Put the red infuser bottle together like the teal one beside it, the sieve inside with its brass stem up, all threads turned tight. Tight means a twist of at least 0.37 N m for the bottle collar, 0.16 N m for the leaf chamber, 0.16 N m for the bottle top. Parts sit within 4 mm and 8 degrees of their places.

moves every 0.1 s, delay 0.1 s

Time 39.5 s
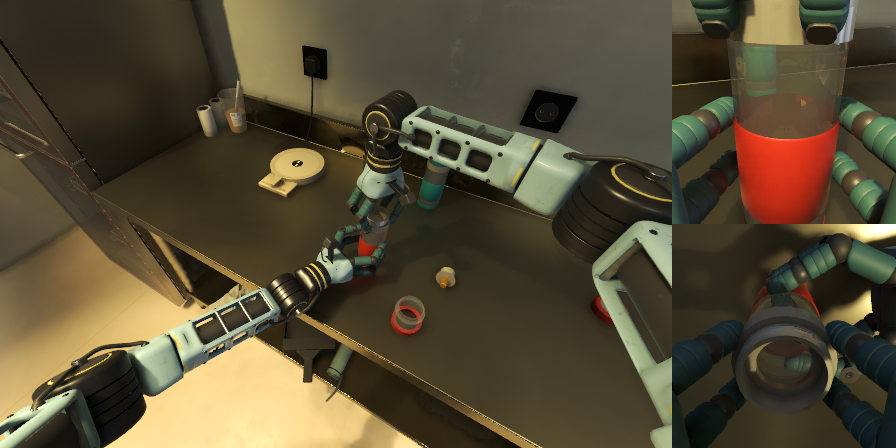C546 R522611361499600501407500462043t520471630i519530631m481527631r481473630e577555306 L521629359578500563563501422050t519534631i519468631m481468631r481534631e428603273

R500499498499538499500
hold
R500499499
R500499499500503500500
hold
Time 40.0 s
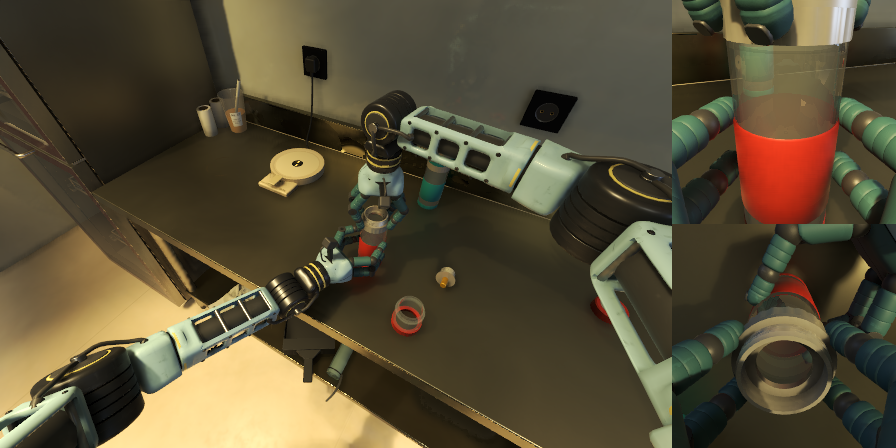C546 R522611361500600500400500503043t520471630i519530631m481527631r481473630e576555306 L521629359579500562562500421050t519534631i519468631m481468631r481534631e427602274

hold
R500499499500501500500t499522494i501466487m501467487r501533487
Rt500508498i500488497m500488497r500512497
R500499499500500500500t500499500i500501500m500501500r500499500
R500498499t500497500i500503500m500503500r500497500
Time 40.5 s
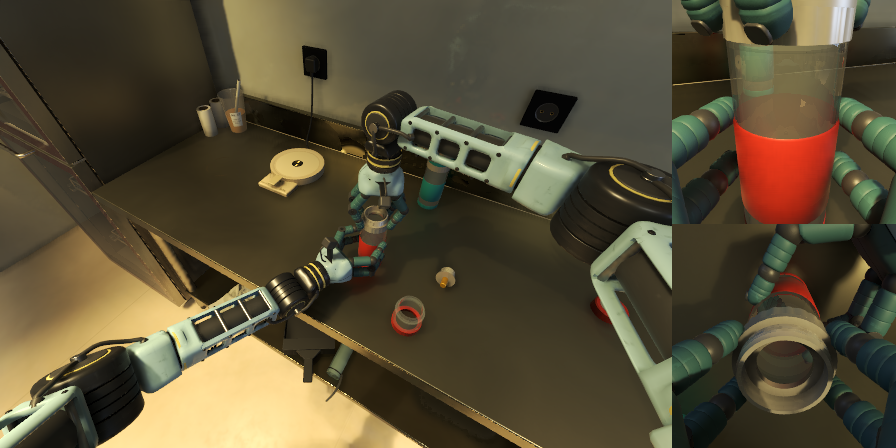C546 R522611361500600500400500503045t520470630i519531631m481529631r481473631e576556306 L521629359579500562562500421050t519534631i519468631m481468631r481534631e427602274

R500492499t500496500i500504500m500503500r500495500
R501484498500497500500m500502500 Li501543480m501544479r501455480
R503470497499481500500
R507462495498462499500r500499500
R518464489497446499500i500499500m500502500r500498500 Li501543480m501544479r501455480
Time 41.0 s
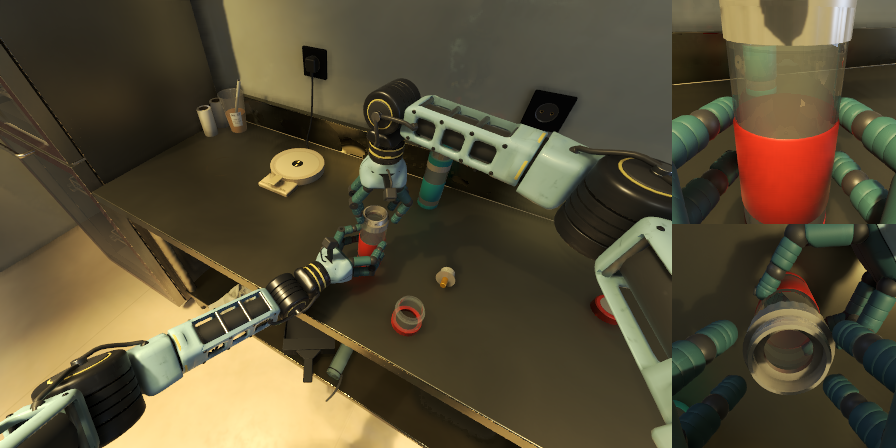C546 R523605360500600500400500492053t520466630i519536631m481533631r481468631e577554306 L521629360578500563563500422050t519534631i519468631m481468631r481534631e428603273

R530475482497438498500t499499501r500497500 Li501543480m501544479r501455480
R539492476497435498500 Li501543480m501544479r501455480
R544507473497434497500 Li501543480m501544479r501455480
R543520473498434497500m500501500 Li501543480m501544479r501455480
R542527474498434497500 Li501543480m501544479r501455480
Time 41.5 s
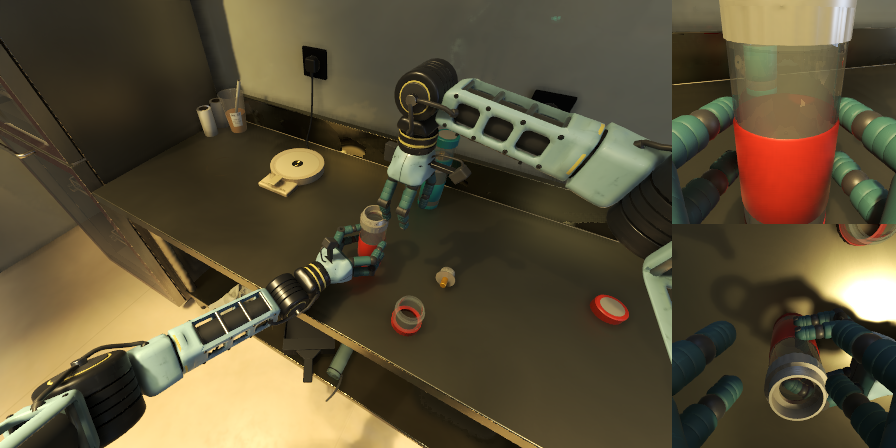C546 R537598353504600498445501417053t519465631i519535631m481534631r481465631e588550302 L521629360578500563563500422050t519534631i519468631m481468631r481534631e428603273

R540532475499434496500 Li501543480m501544479r501455480
R538534476499434496500 Li501543480m501544479r501455480
R536537477500434496500e534508473 Li501543480m501544479r501455480
R534539478501434496500 Li501543480m501544479r501455480
R530541480501436497500 Li501543480m501544479r501455480
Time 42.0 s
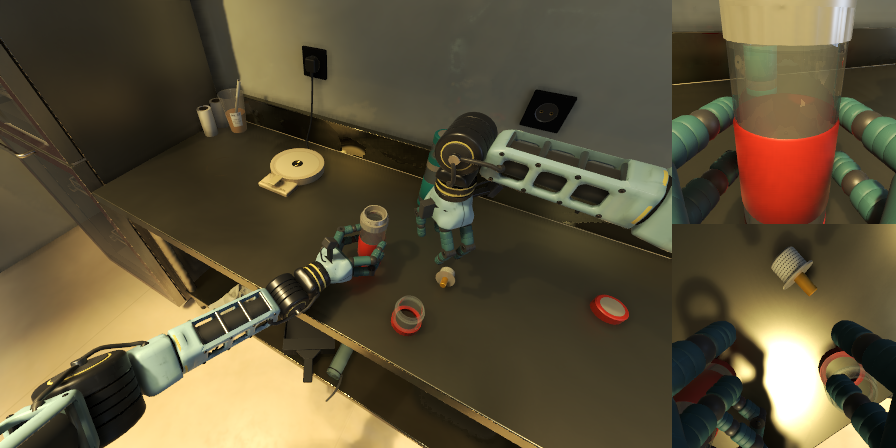C546 R553613343509600504537501407053t519465631i519535631m481535631r481465631e604555292 L520629360578500563563500422050t519534631i519468631m481468631r481534631e428603273

R526540482501441497500 Li501543480m501544479r501455480
R518535487501458498500 Li501543480m501544479r501455480
R511526492 Li501543480m501544479r501455480
R504516496 Li501543480m501544479r501455480
R501507498500498500500 Li501543480m501544479r501455480
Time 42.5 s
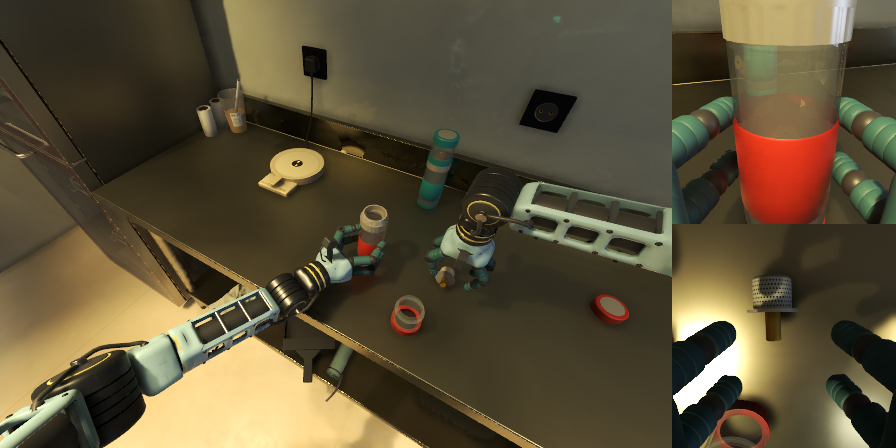C546 R562626338507599511585500448053t519465631i519535631m481535631r481465631e614558282 L520629360578500563563500422050t519534631i519468631m481468631r481534631e427603273

Li501543480m501544479r501455480
Li501543480m501544479r501455480
Li501543480m501544479r501455480
Li501543480m501544479r501455480
Li501543480m501544479r501455480
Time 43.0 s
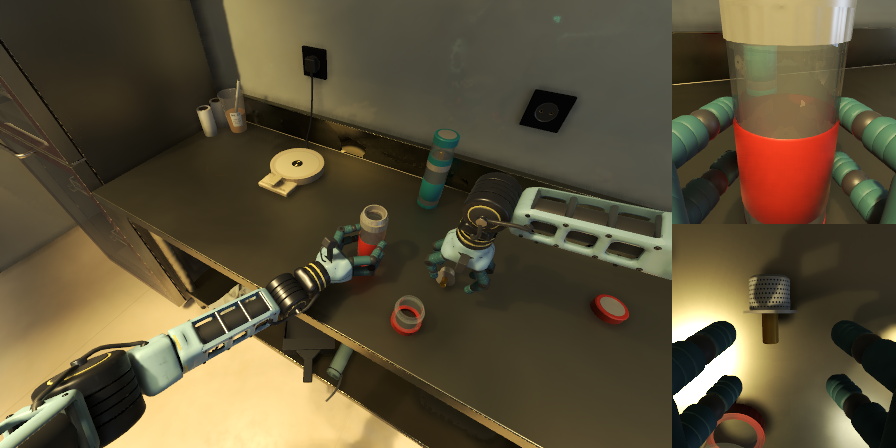C546 R562628338507599511586500449053t519465631i519535631m481535631r481465631e614559281 L520629360578500563563500422050t519534631i519468631m481468631r481534631e428603273

Li501543480m501544479r501455480
R499499500 Li501543480m501544479r501455480
Li501543480m501544479r501455480
Li501543480m501544479r501455480
Li501543480m501544479r501455480
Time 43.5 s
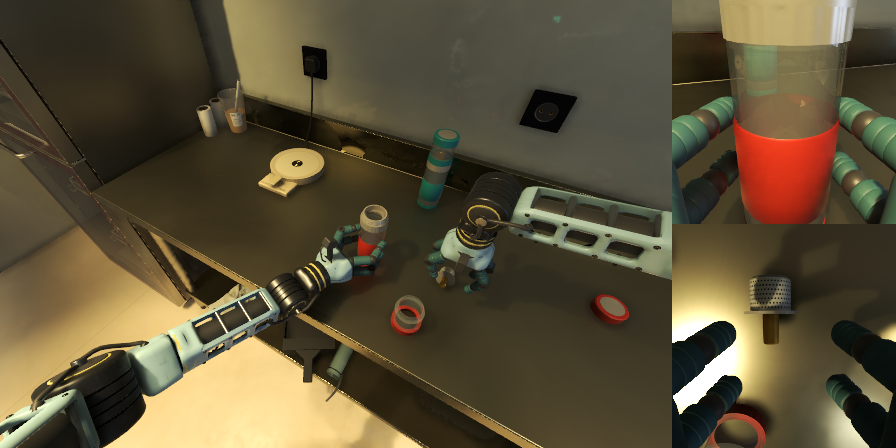C546 R562628338507599511586500449053t519465631i519535631m481535631r481465631e614559281 L520629360578500563563500422050t519534631i519468631m481468631r481534631e428603273

R499499499 Li501543480m501544479r501455480
Li501543480m501544479r501455479
Li501543480m501544479r501455479
R498501499t500505500i500495500m500495500r500505500 Li501543480m501544479r501455480
R496504498 Li501543480m501544479r501455480
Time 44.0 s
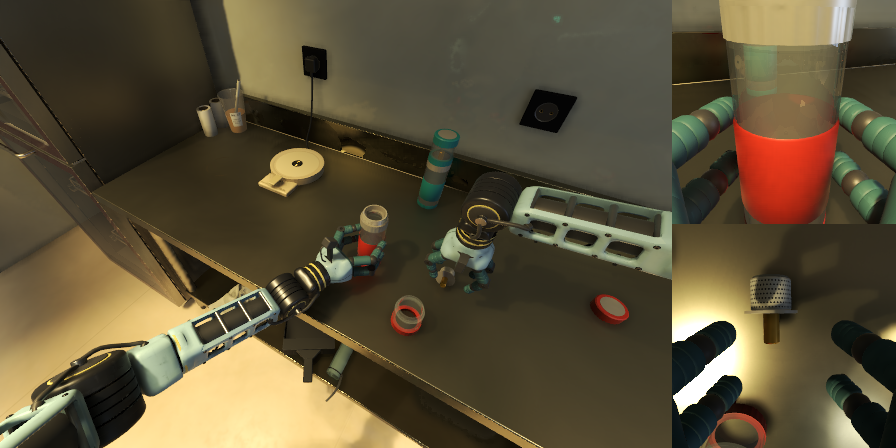C546 R562628338507599511586500449053t519465631i519535631m481535631r481465631e614559281 L520629360578500563563500422050t519534631i519468631m481468631r481534631e428603273

R493509496t500505500i500495500m500495500 Li501543480m501544479r501455479
R491514494t500505500i500495500m500495500r500505500 Li501543480m501544479r501455479
R490519493t500505500i500495500m500495500 Li501543480m501544479r501455479
R490522494t500505500i500495500m500495500r500504500 Li501543480m501544479r501455479
R492521496t500505500i500495500m500495500r500504500 Li501543480m501544479r501455479
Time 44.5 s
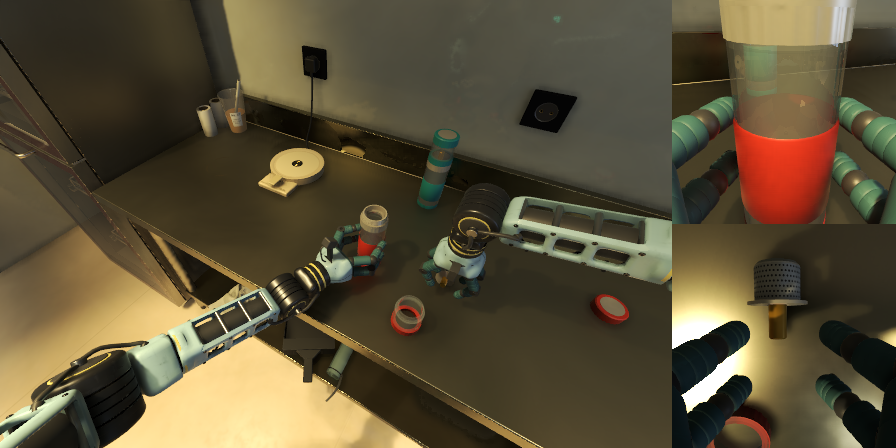C546 R559634336507599511586500449037t519474631i519527631m481527631r481472631e613561282 L520629360578500563563500422050t519534631i519468631m481468631r481534631e428603273

R495518497t500505500i500495500m500495500r500504500 Li501543480m501544479r501455479
R498512499t500505500i500495500m500495500r500504500 Li501543480m501544479r501455479
Rt500505500i500495500m500495500r500504500 Li501543480m501544479r501455479
Rt500505500i500495500m500495500r500504500 Li501543480m501544479r501455479
Rt500505500i500495500m500495500r500504500 Li501543480m501544479r501455479
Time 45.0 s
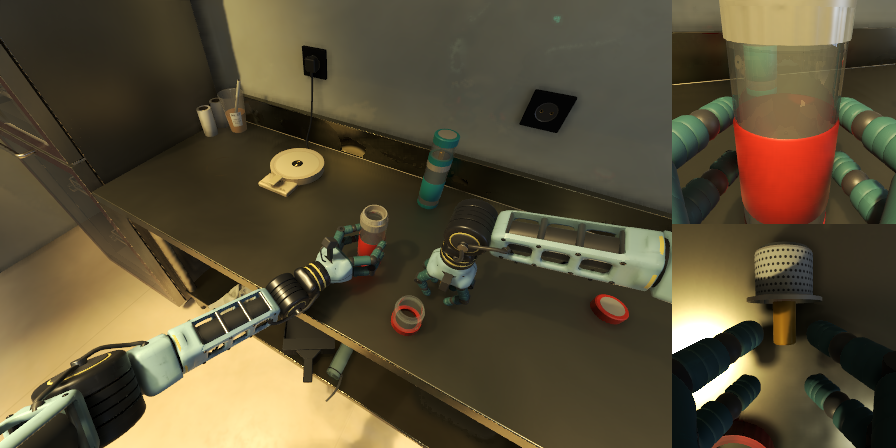C546 R558640336507599511586500449024t519481631i519521631m481521631r481477631e611563284 L520629360578500563563500422050t519534631i519468631m481468631r481534631e428603273

Rt500505500i500495500m500495500r500504500 Li501543480m501544479r501455479
Rt500505500i500495500m500495500r500504500 Li501543480m501544479r501455479
Rt500505500i500495500m500495500r500504500 Li501543480m501544479r501455479
Rt500505500i500495500m500495500r500504500 Li501543480m501544479r501455479
Rt499500500i500500499m500495501r500504501 Li501543480m501544479r501455479
